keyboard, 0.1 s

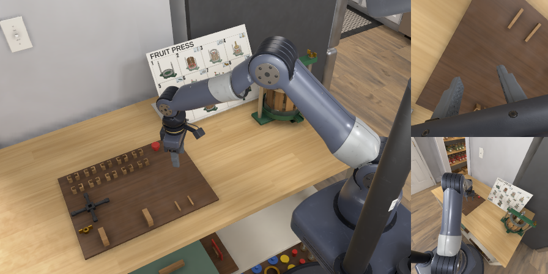R -124 923 899, 0 100 1, -20 1 -98, 51. Base. Camera 1041, -3 68 73, 100 4 0

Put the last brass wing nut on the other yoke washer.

> a19 f9 s18 q6
